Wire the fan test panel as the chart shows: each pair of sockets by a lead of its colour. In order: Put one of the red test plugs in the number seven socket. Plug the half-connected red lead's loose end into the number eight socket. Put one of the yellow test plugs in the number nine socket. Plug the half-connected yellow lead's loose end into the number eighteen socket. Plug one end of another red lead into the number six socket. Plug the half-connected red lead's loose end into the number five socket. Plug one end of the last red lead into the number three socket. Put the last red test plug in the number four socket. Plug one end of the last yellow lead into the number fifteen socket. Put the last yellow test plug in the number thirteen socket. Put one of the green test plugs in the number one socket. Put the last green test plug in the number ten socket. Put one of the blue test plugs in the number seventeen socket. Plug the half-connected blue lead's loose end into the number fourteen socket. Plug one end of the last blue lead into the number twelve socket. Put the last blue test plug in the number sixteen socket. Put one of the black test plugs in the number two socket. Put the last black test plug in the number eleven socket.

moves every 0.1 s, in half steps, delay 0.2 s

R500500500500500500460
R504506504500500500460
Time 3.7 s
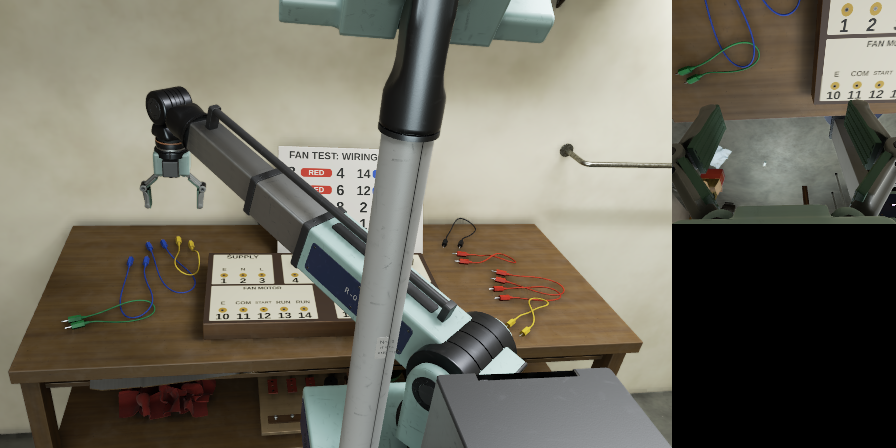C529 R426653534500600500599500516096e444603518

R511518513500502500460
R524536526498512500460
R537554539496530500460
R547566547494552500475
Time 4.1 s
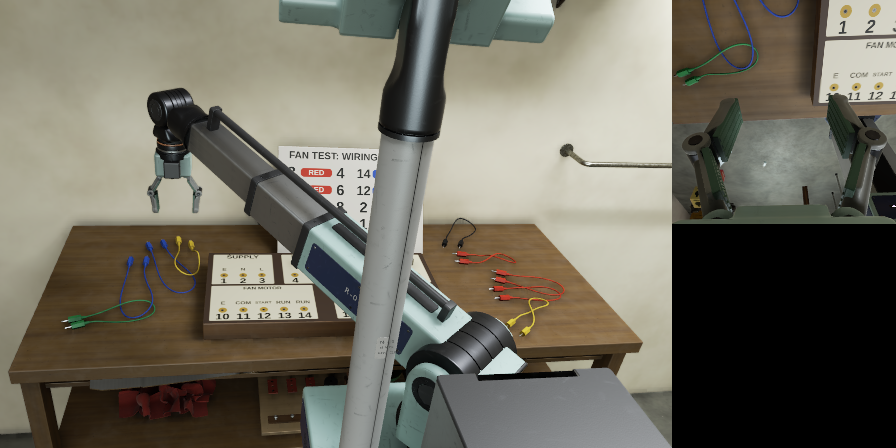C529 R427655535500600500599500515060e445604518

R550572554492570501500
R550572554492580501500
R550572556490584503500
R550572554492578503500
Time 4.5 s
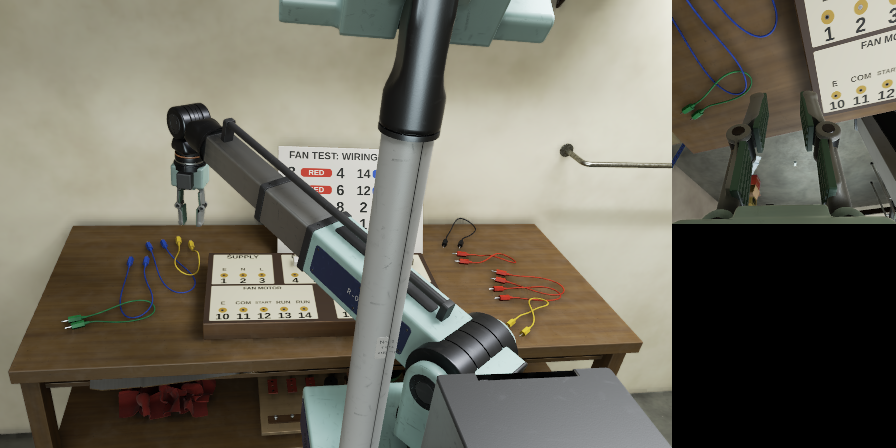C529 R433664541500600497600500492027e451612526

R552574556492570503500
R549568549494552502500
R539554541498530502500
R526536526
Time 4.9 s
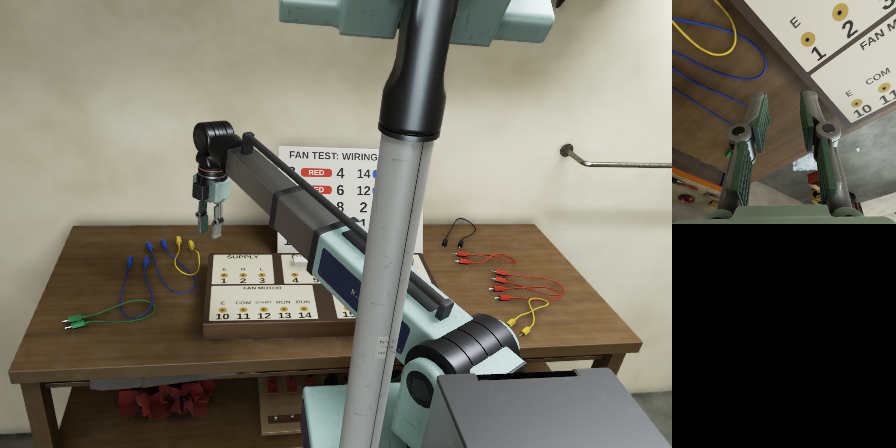C529 R443678551495600492584500445027e460623535

hold
hold
R500502502500500500500
R500500500
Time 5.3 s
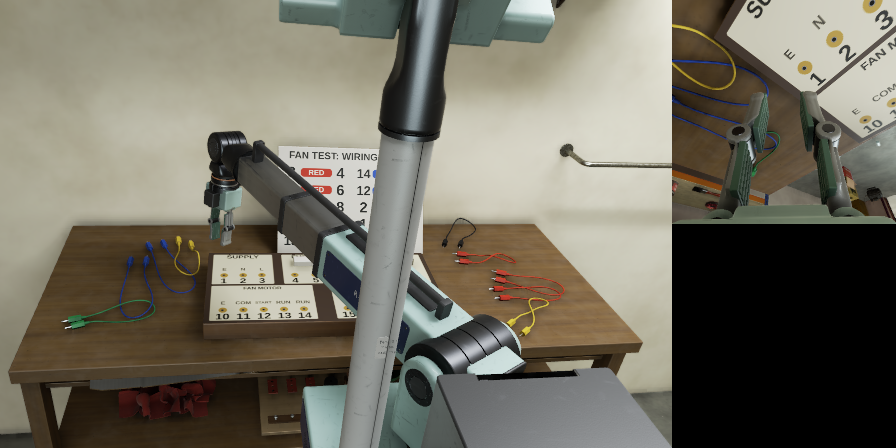C529 R447683555494599492579500438027e466629540

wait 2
B500496500
B500490500
B500482500
B500475500
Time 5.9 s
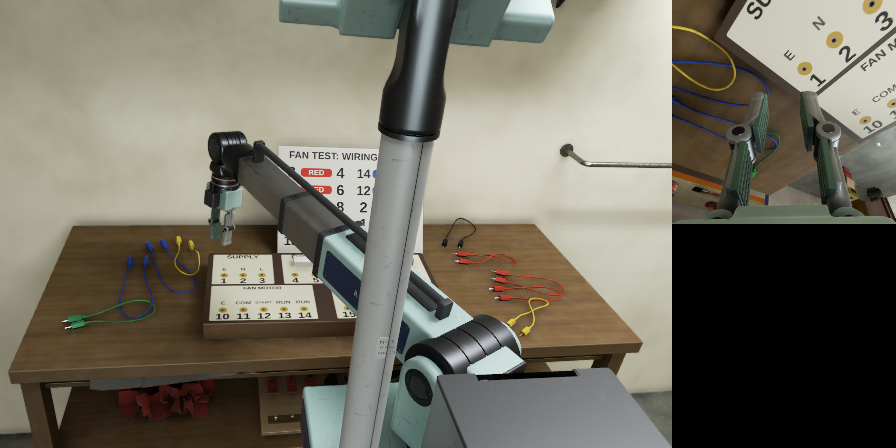C529 R447683556494599492578500438027e466629541

B501468500
B501461500
B500455500
B501450500
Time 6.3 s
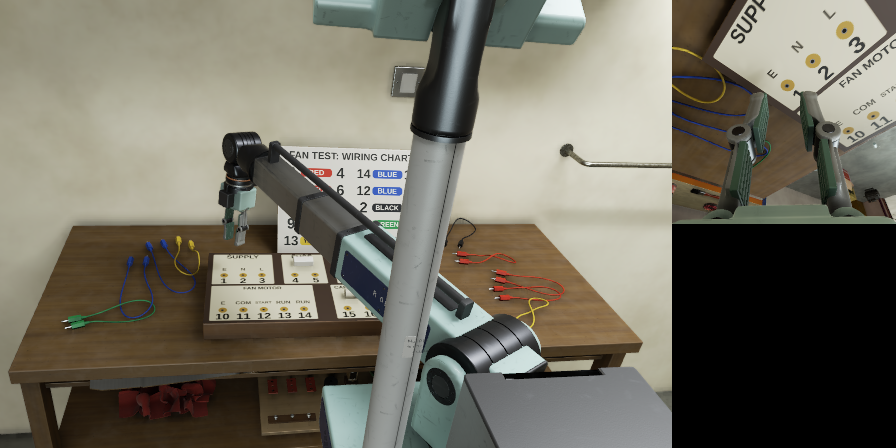C529 R457683557494599492579500438027e476629542

B501445500
R500502502 B500440500
B501436500
B502433500
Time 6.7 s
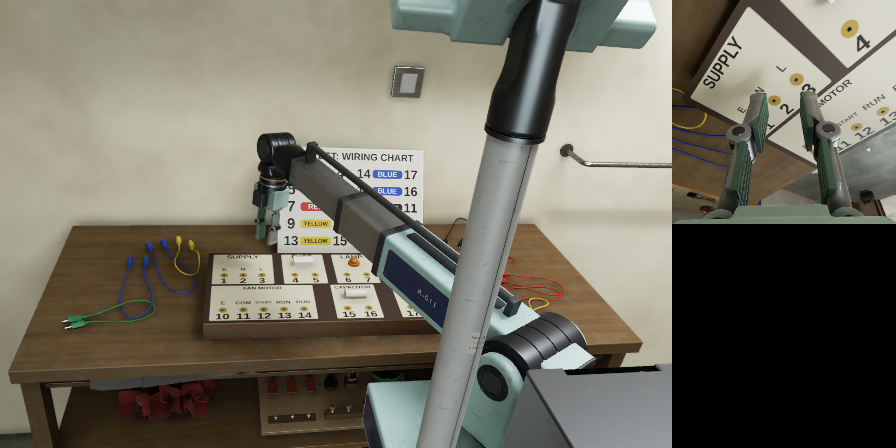C529 R474683560494599492579500438027e496629546

B501430500
B500427500
B501426500
B502425500
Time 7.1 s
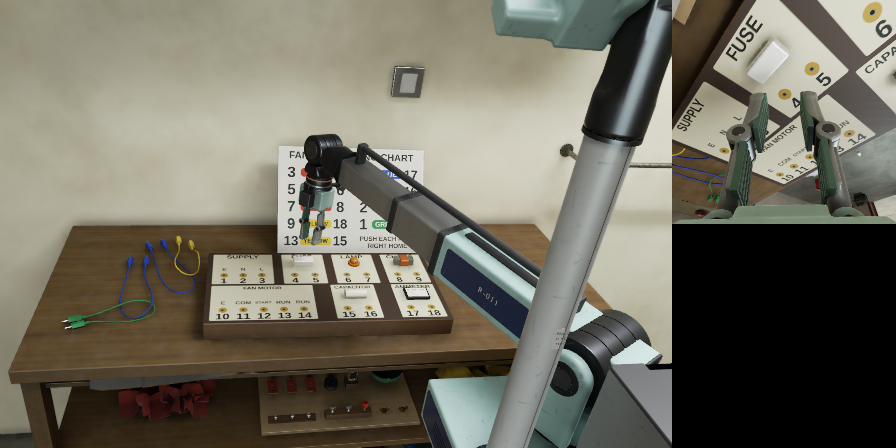C529 R505684566494599492579500438027e524629551

B501426500
B501426500
B501427500
B501429500
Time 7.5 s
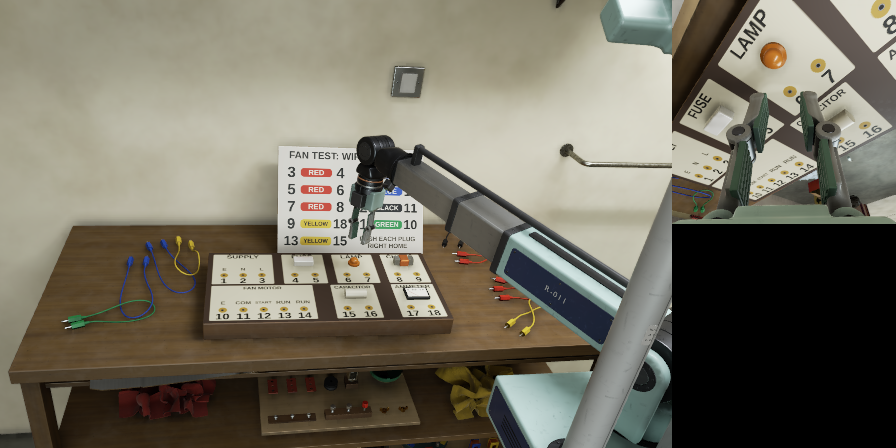C529 R536684571494599492579500438027e555629556

B501432500
B501436500
B501440500
B501444500
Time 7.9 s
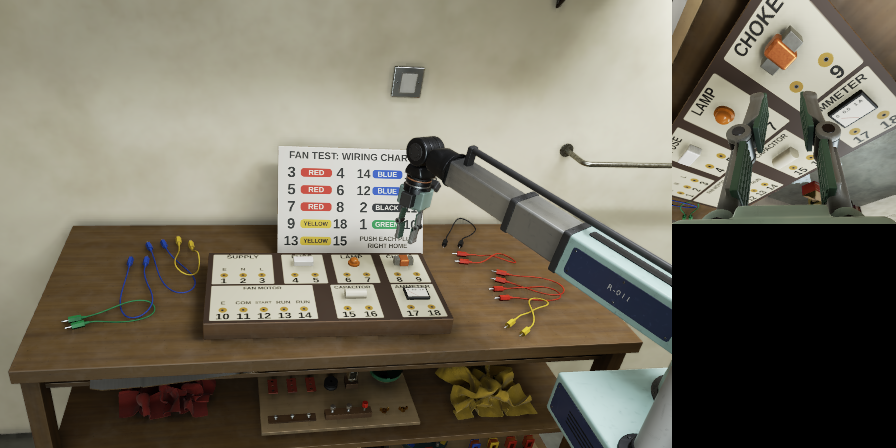C529 R566683576493599492579500438027e585629561

B500449500
B500455500
B501461500
B501468500
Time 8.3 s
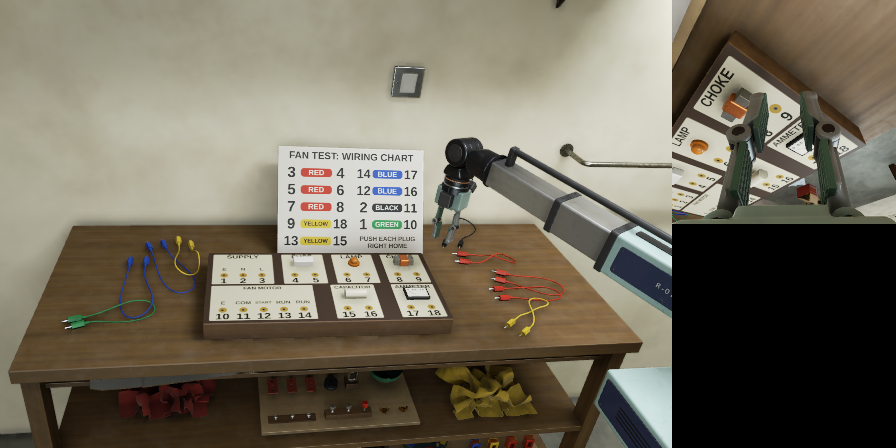C529 R590684580493599492579500438027e609629565

B500474500
B500481500
B500488500
hold
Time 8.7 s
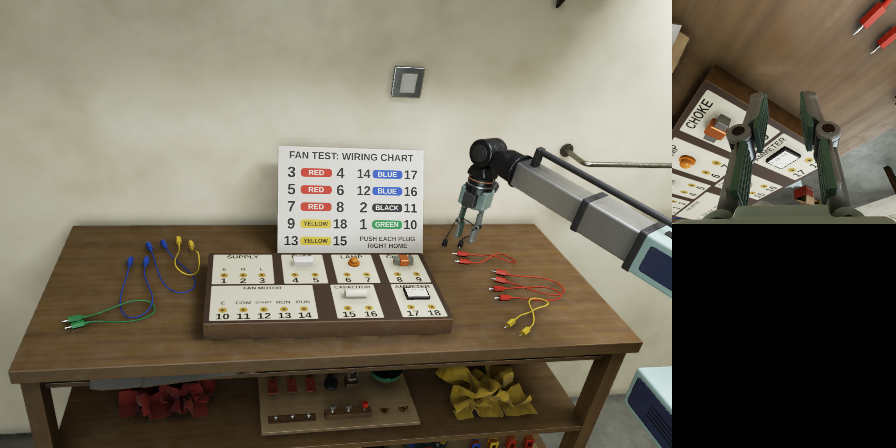C529 R604683583493599492579500438027e623629567

hold
hold
hold
hold
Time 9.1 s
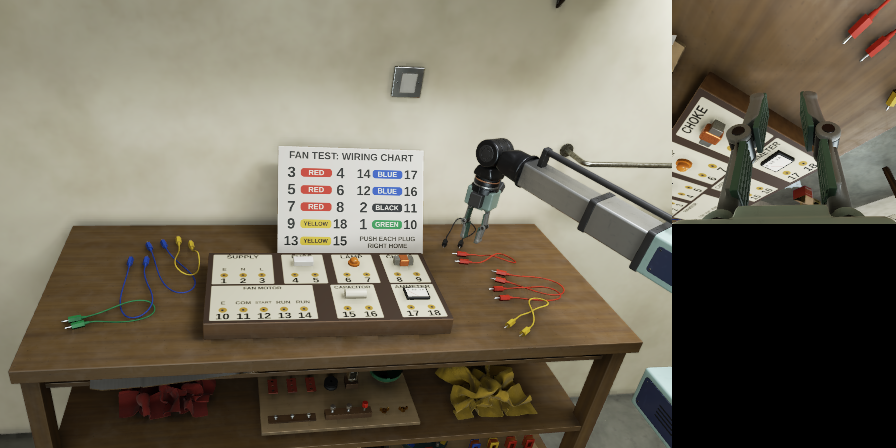C529 R607683583493599492579500438027e626629568

hold
R509506509
R521514519496504504500
R534522534487518511500
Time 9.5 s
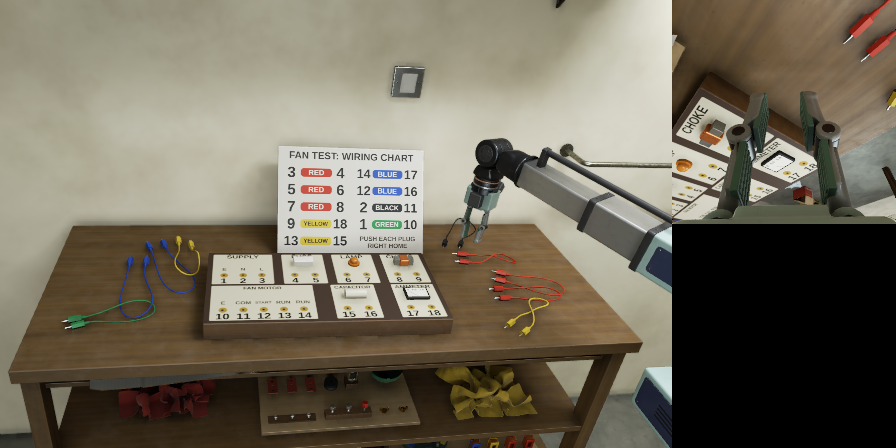C529 R607683583494599492579500438027e626629568

R541528545476532522500
R545530547468546534500
R547530545463556544500
R547528541465560550500
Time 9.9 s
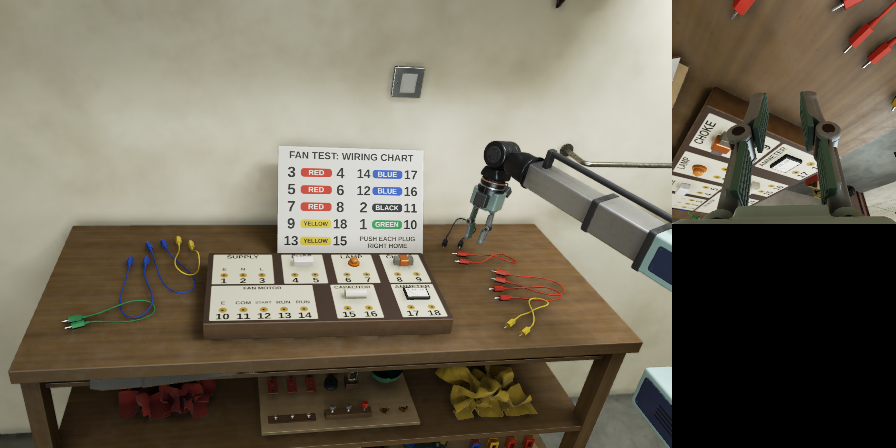C529 R612687588485598485571500430027e632632574

R547528539466562556500
R547528539472562558500
R547530539476562559500
R549532539482558557500
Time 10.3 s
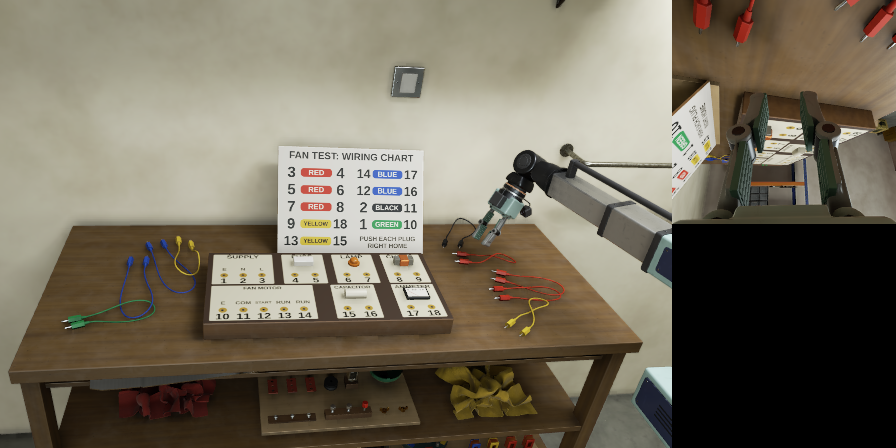C529 R620692595452585477544501410027e654642585

R551534542489552551500
R545532539494536536500
R538526535499520520500
R523516522
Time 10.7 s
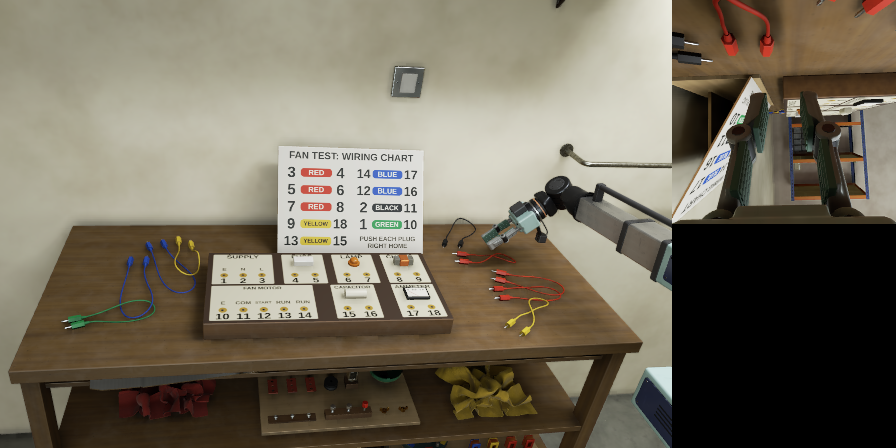C529 R628697602423563490513500401027e677657584

hold
hold
hold
R500502500
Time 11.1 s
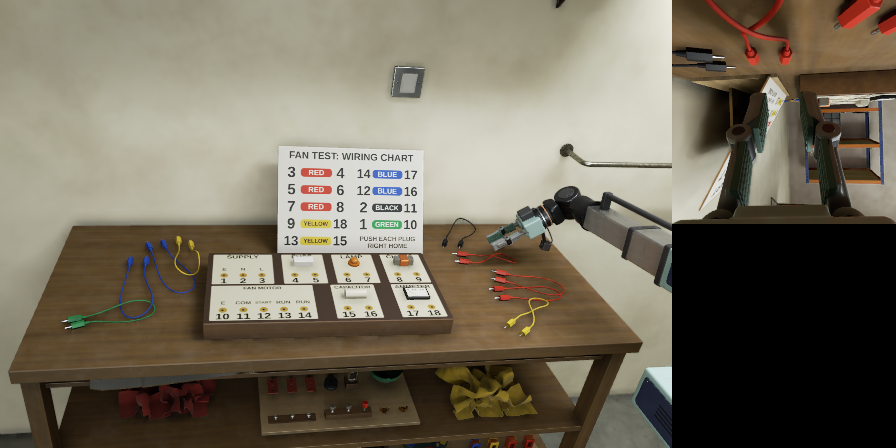C529 R632700605419558494508500400027e684664585

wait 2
R492504499500500500496
R482510497500502500500
R464522494500506500500
R449534491500510500500
R437544490500512500500
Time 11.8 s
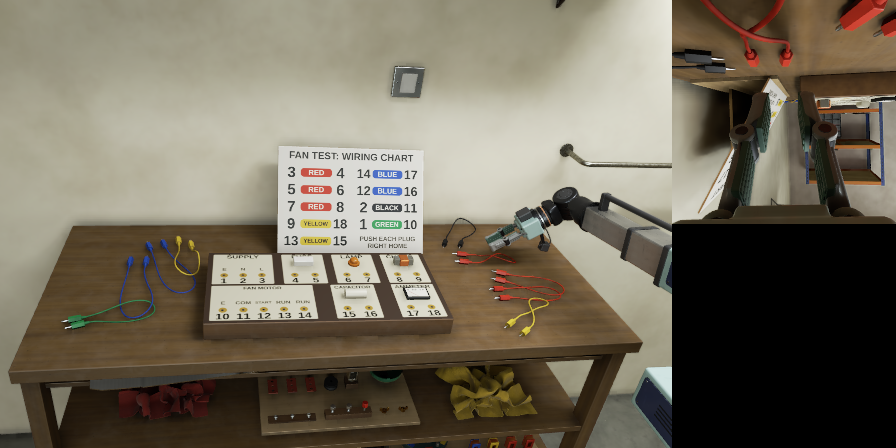C529 R630701605419559494507500400023e683664585

R436546492500510500500
R448540496
R464530500
R482518501500502500500
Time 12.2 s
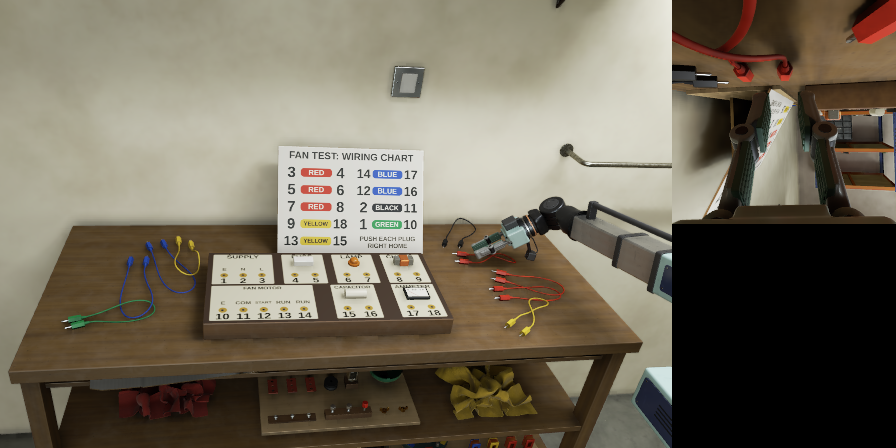C529 R620708604419559499501500400023e676669581

R492508499
hold
hold
hold
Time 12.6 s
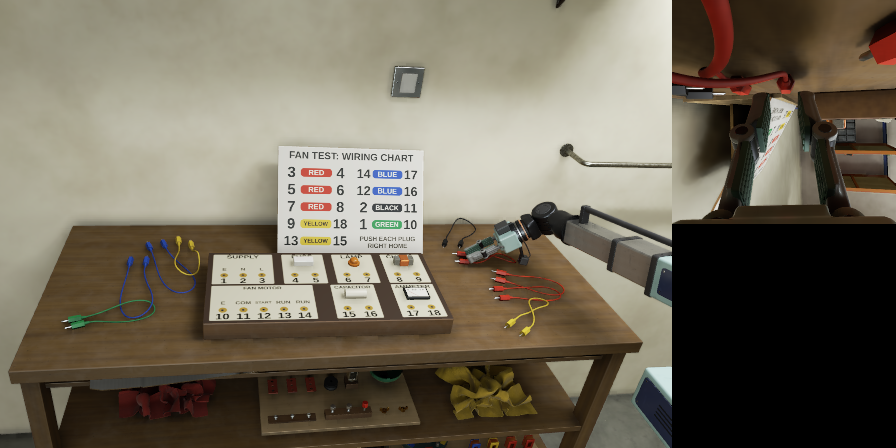C529 R617711604419559500500500400023e672673581

R498502500
R496506500
R496508500
R494510500
R494510500
R494510500
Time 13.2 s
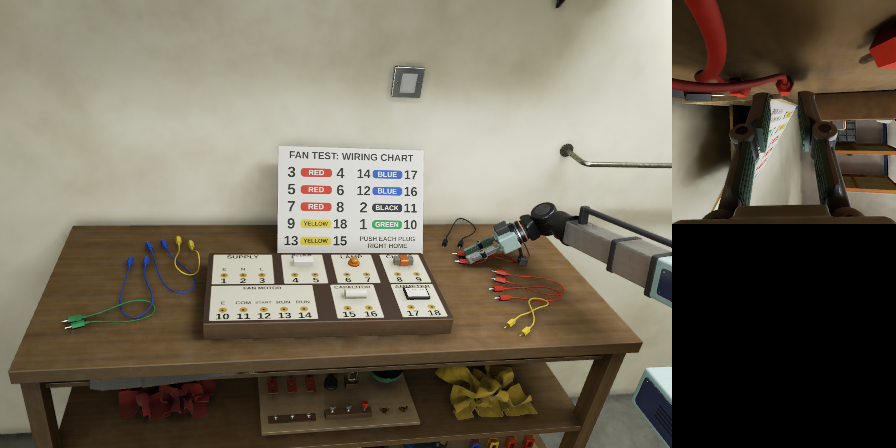C529 R616711604419559500500500400023e671673581

R494510500
R494510500
R494510498
R494510498
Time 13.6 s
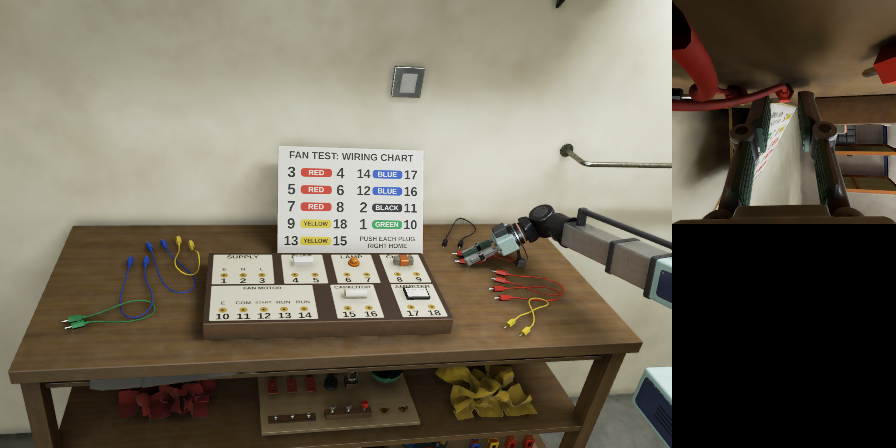C529 R615713603419559500500500400023e670675581

R494510500
R500500500
hold
hold
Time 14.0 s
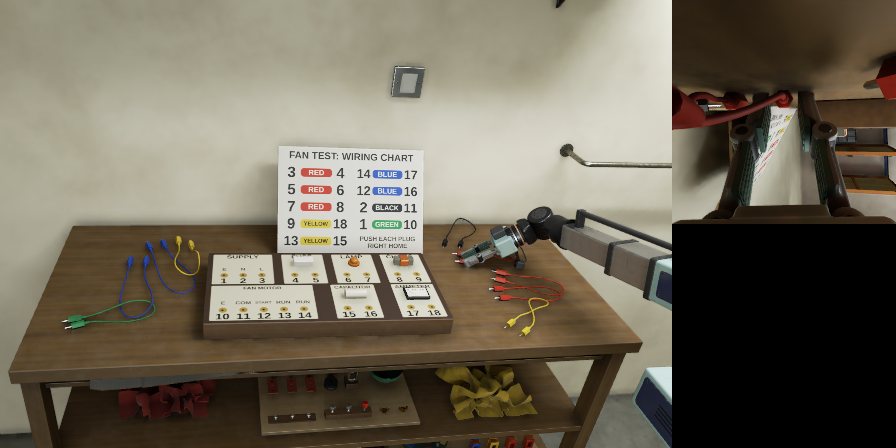C529 R615714603419559500500500400023e670676581

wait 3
R500498500
R502496500500500500477
hold
hold
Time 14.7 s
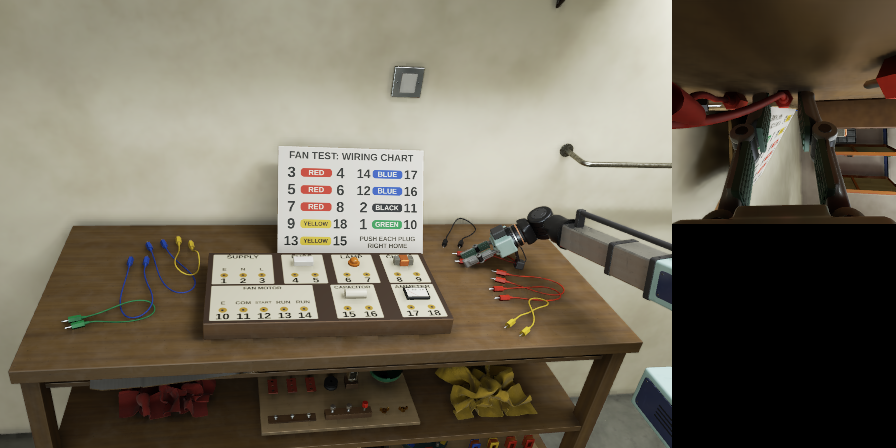C529 R615714603419559500500500400023e670676581

hold
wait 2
R500486500
R500466500
R496428500500498498500
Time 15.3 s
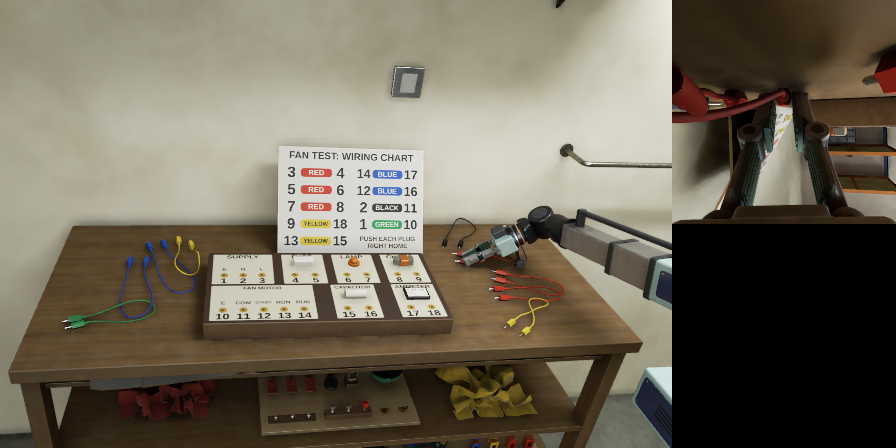C529 R615714603419559500500500400014e670676581

R490394497500496494500
R484366499501492490500
R478348499501486486500
R472342500501478482500
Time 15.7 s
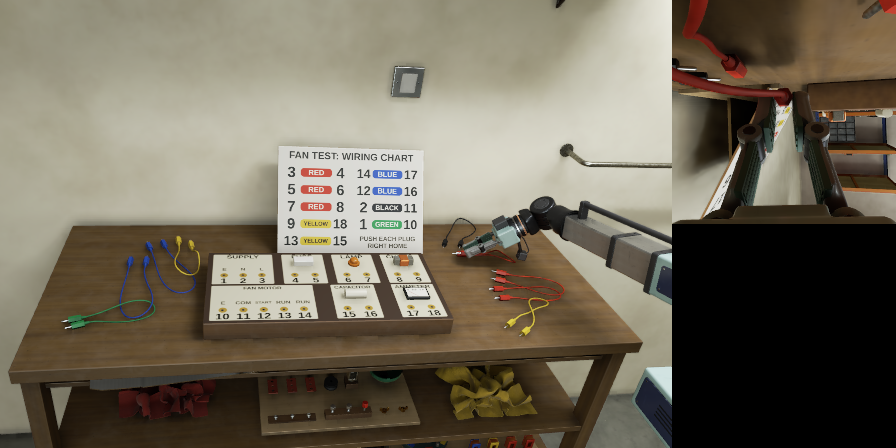C529 R614705603420560499501500400014e669667581

R470340500501470478500
R472344498504462474500
R474348496506456470500
R477354488508450468500
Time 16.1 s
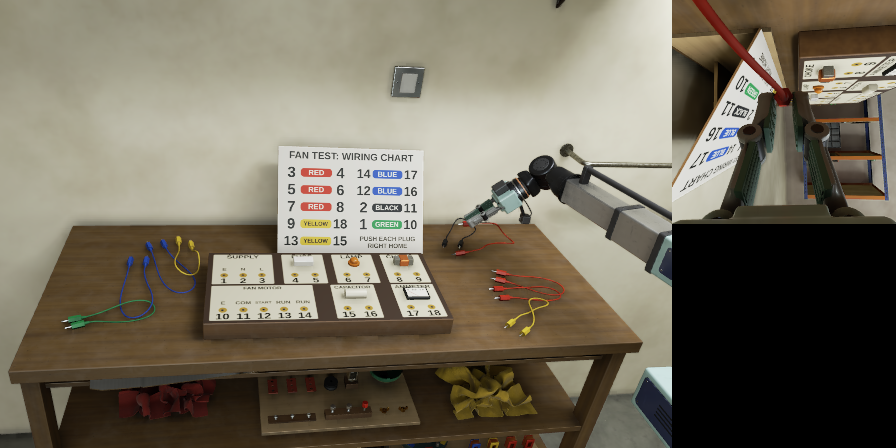C529 R610679603426567492512500401014e662642585

R479360483510448467500
R476372470512446469500
R469384458516444469500
R456406443518444471500
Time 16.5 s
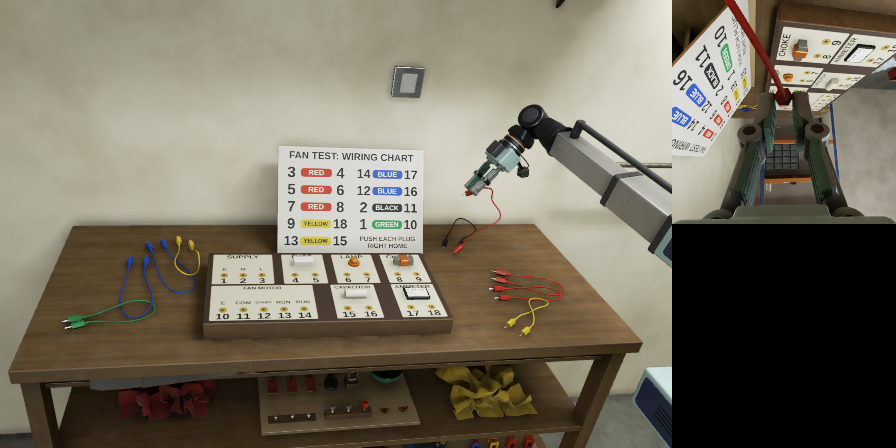C529 R607655602443579478537501407014e650614592

R442428432520444473500
R425454421522446475500
R410474414522446477500
R396488409523444480500
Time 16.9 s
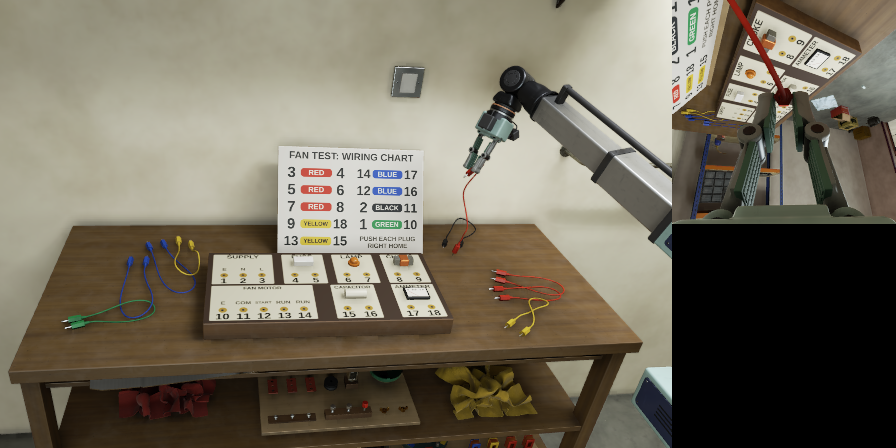C529 R600638594466590472564501423014e632594589

R386494406523444484500
R382498408523442488500
R384496408523442490500
R388496410522440494500
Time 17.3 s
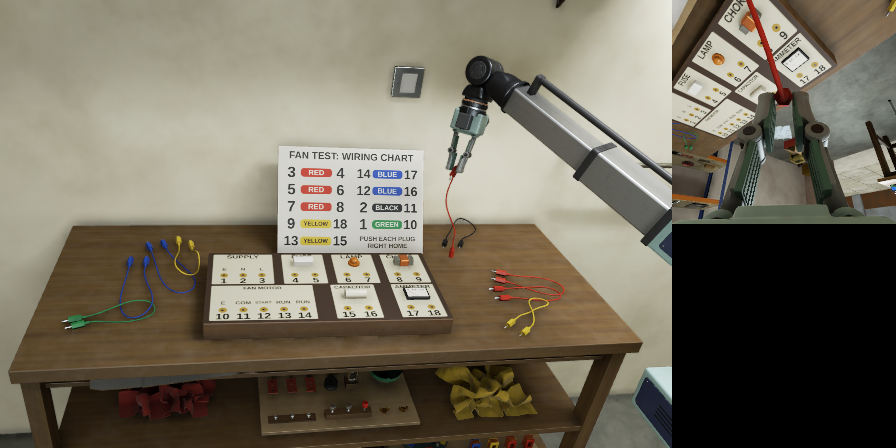C529 R584635579486596477585500447014e608588574

R390494408520438495500
R386494408520436497500
R378492406518436499500
R366492403516436501500
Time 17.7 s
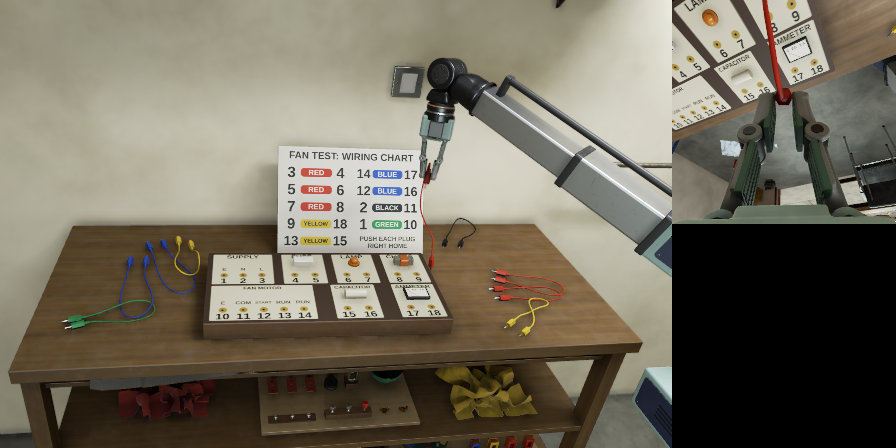C529 R566634564497599487598500479014e586586557

R358490402514436501500
R352490402510436503500
R352490404508438503500
R364496409504444502500
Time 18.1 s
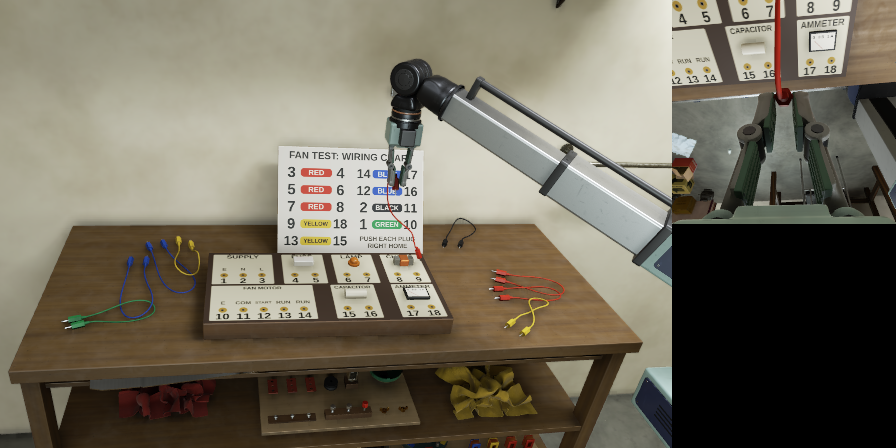C529 R545633548501600496599500515014e565584539

R379506416502450502500
R405536427498458500500
R432570443494466498500
R464610466492476495500
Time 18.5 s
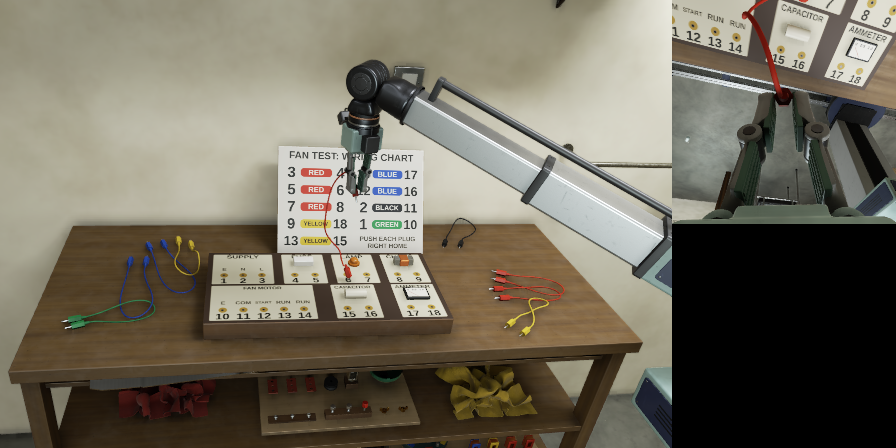C529 R522632533501600500588500547014e543583524

R493638487492484497500
R520650507504490504500
R539650523517492513500
R551640540532494526500
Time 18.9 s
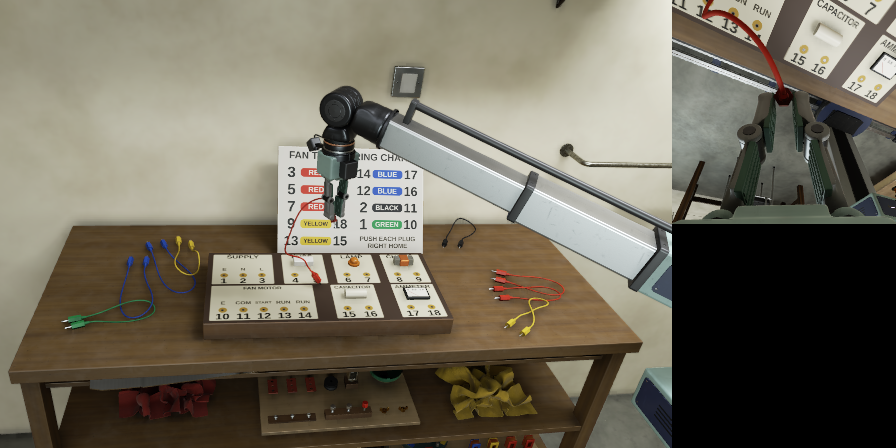C529 R513647526503600497579500561014e534596519

R558626554544496535500
R563602572549496541500
R568580587553498544500
R571554601551498544500
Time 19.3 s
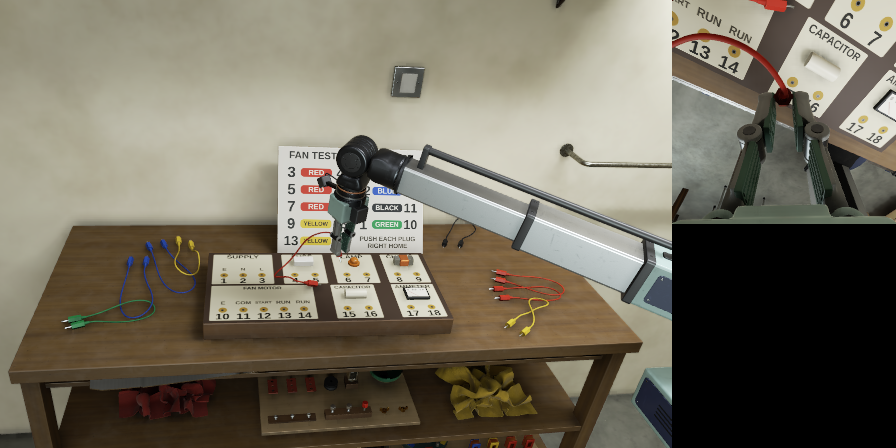C529 R520671531492599510577500564014e548618516

R573538607547498539500
R573542605534498528500
R568554593523500518500
R553558570511500509500
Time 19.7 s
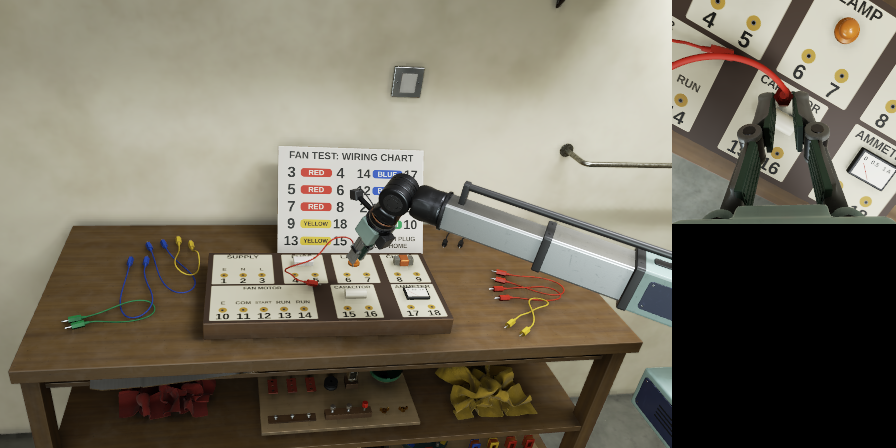C529 R530682544471590534576500565014e572634515

R537550543
R519530519
hold
hold
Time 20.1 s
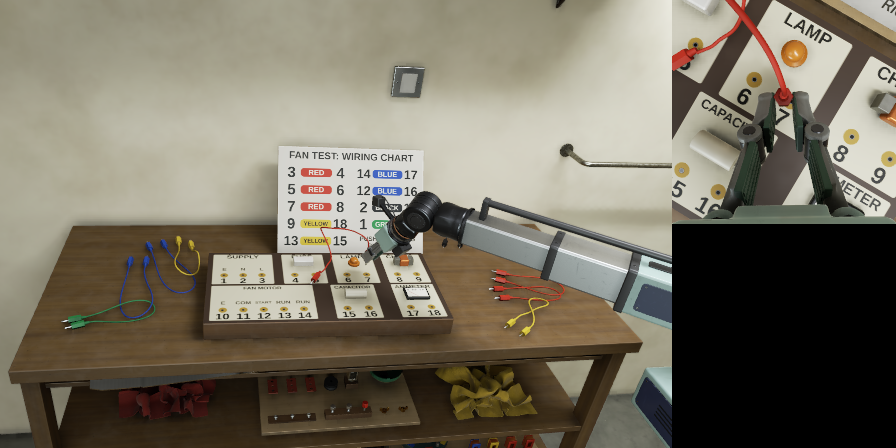C529 R540690558462581544576500565014e584645521

hold
hold
R500500500
hold
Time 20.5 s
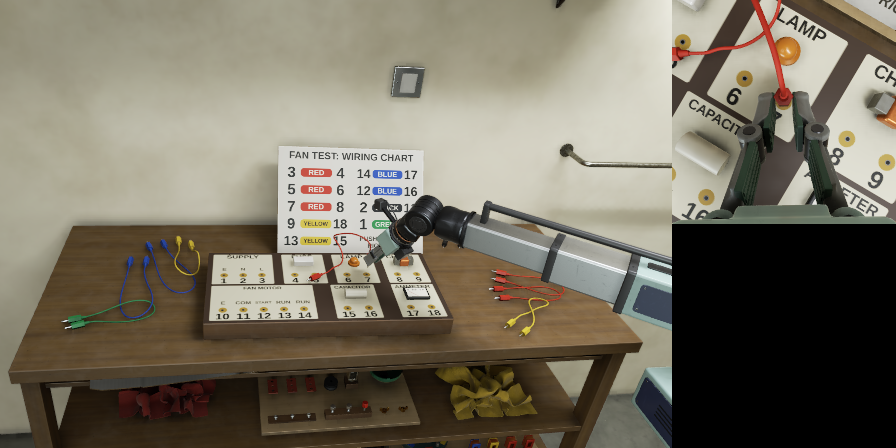C529 R542693560462581545576500565014e585647522

hold
R502508500
R502518498
R502524498
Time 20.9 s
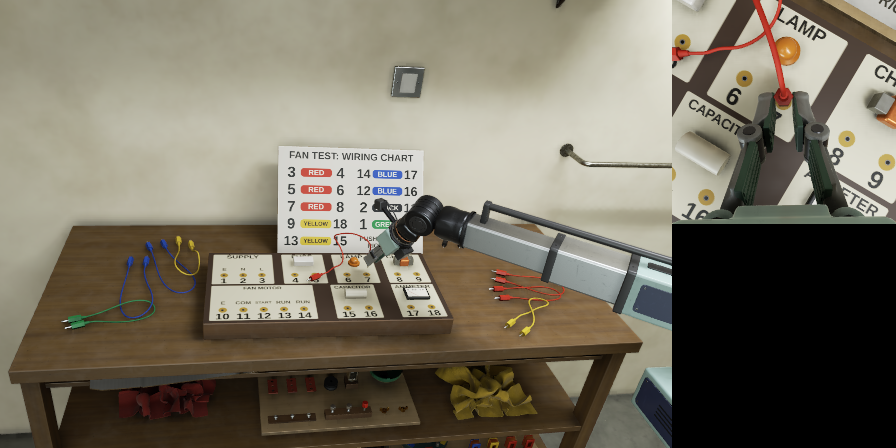C529 R542693560462581545576500565014e585647522

R500524498
R500522498
R500520500
R500516500
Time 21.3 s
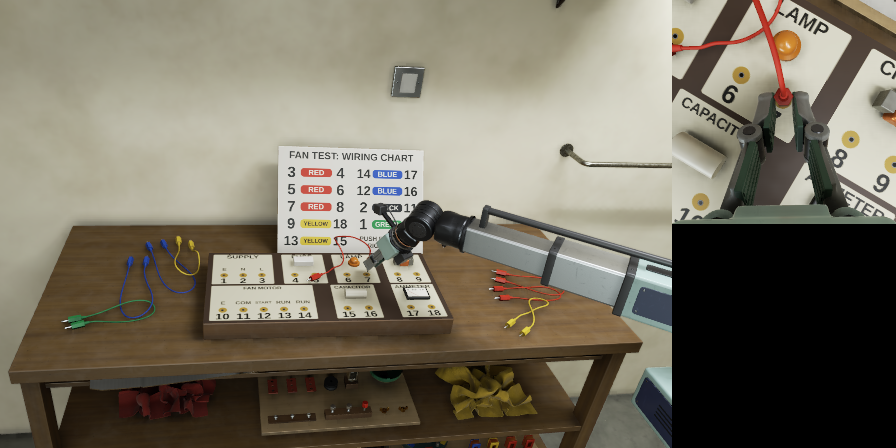C529 R542697560462581545576500565014e585649522

R500512502498500500500
R500508500
hold
hold
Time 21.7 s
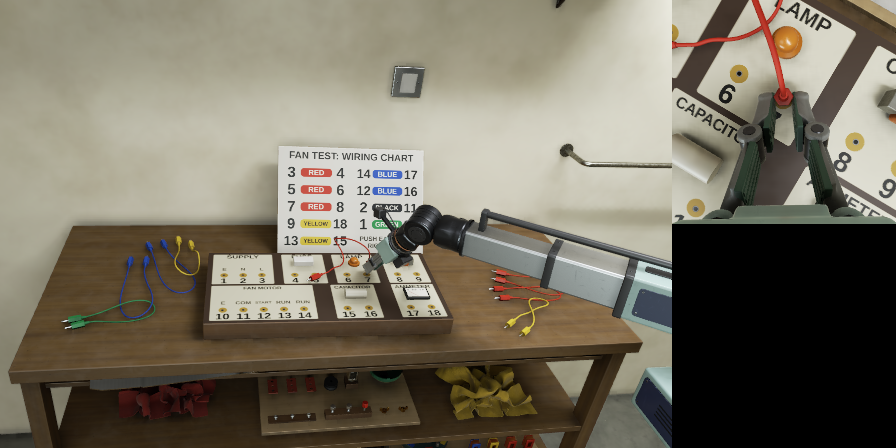C529 R542699560462581545576500565014e585652522

R500512500498500498500
R498522502
R498530502496500496500
R498530502
R498528502
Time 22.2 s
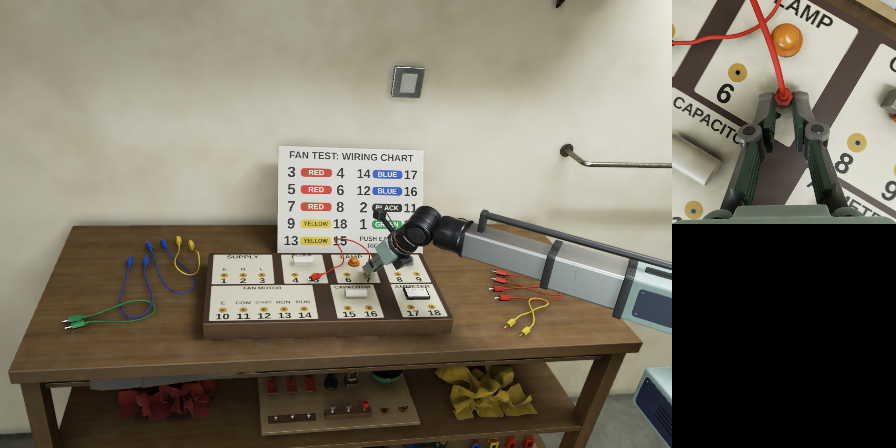C529 R542700560462581544576500565014e585653522

hold
hold
hold
hold
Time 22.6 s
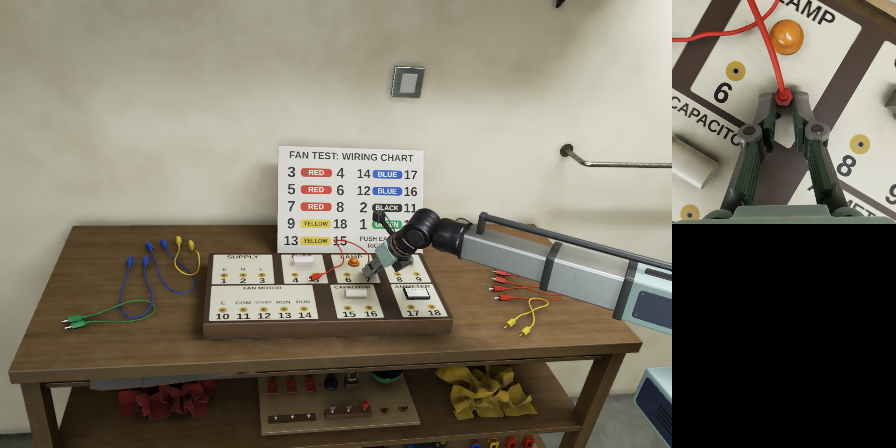C529 R542702560462581544576500565014e585654523

R500512502
R500506502
R500502502498500498500
R500498500
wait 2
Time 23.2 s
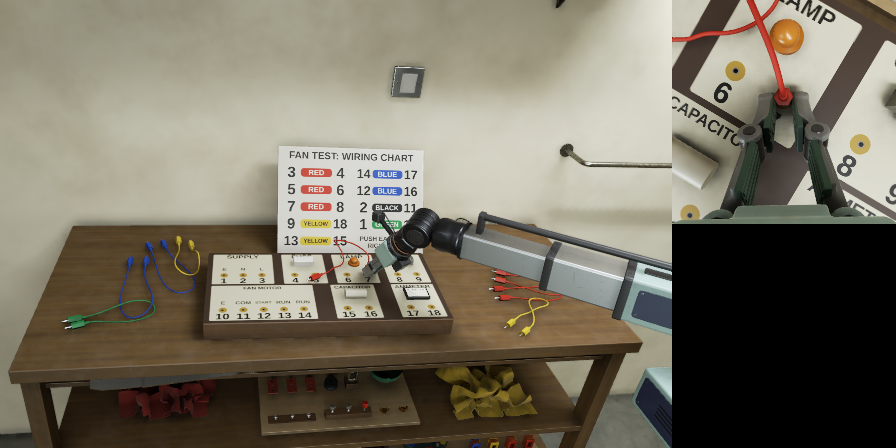C529 R542702560462582544576500565014e585654523

hold
hold
R500498500500500500514
hold
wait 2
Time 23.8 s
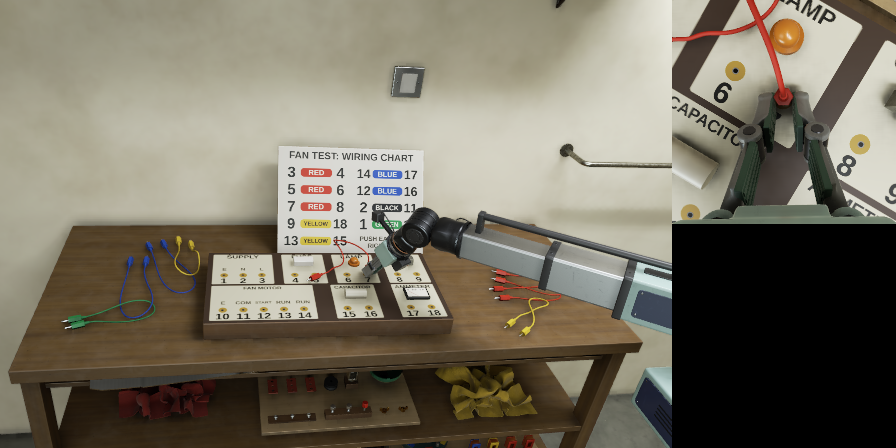C529 R542702560463582543576500565014e585654523

hold
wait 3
R506488494
R513472485
R526440470
